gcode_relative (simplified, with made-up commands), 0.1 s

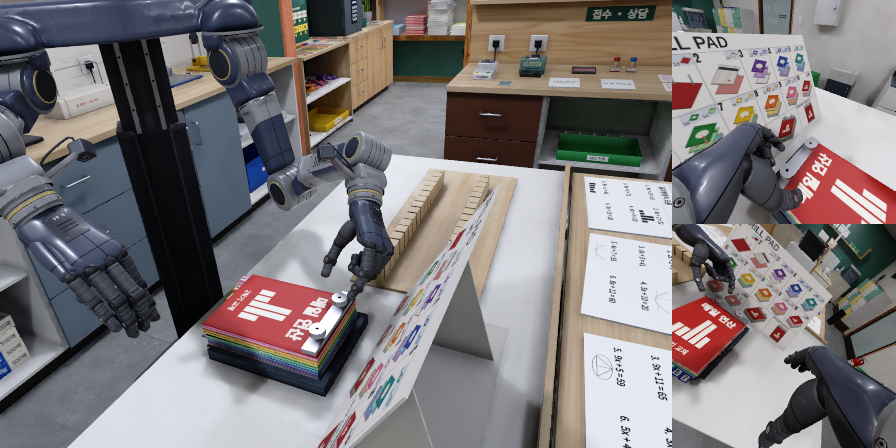R 605 -78 201, 1 0 -100, 73 69 0, 96, tips 15 -12 123, 21 106 124, 4 106 125, -13 107 122, -28 104 102. L 567 240 112, 14 -63 -77, -98 -21 -1, 40, tips 15 -9 124, 15 -84 126, 6 -44 74, -10 -40 66, -21 -39 60. Base. Camera 1156 34 562, -83 29 -48, 36 93 -6

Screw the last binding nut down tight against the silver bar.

T2 G91 G1 X-13.7 Y-2.0 Z13.9 A1.1 B0.2 C-0.2 S40.4
